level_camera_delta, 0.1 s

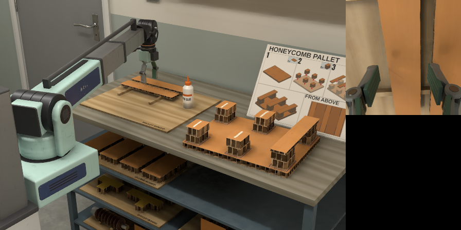R -120 763 2085, 0 100 0, 64 0 77, 62. Camera 843, -1 41 91, 100 2 0

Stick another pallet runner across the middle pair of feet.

R497517504500496500500
